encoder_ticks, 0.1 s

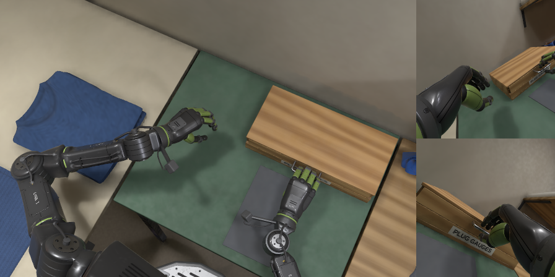R joints 13 33 -43 107 -50 -45 83, 550 -165 923, 77 1 -64, 64 0 77, 16, tips 15 31 125, 21 62 126, 4 62 126, -13 62 122, -28 65 109. L joints 44 52 -52 121 32 -45 54, 518 114 1028, 33 -39 -86, -86 24 -45, 23, tips 15 -28 124, 21 -65 125, 4 -66 125, -12 -67 122, -27 -68 110. Torso joints 473. Base. Camera 84 -174 2371, 29 19 -94, 45 -89 -4
2198,2425,1560,3267,1475,1538,2995,16,15,31,125,21,62,126,4,62,126,-13,62,122,-28,65,109,2553,2640,1457,3421,2408,1535,2667,23,15,-28,124,21,-65,125,4,-66,125,-12,-67,122,-27,-68,110,473,0,0,2048

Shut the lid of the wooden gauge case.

2193,2429,1561,3281,1480,1531,2988,16,15,31,125,21,61,125,4,62,126,-12,62,122,-27,64,109,2553,2640,1457,3421,2408,1535,2666,23,15,-28,124,21,-65,125,4,-66,125,-12,-67,122,-27,-68,110,473,0,0,2048
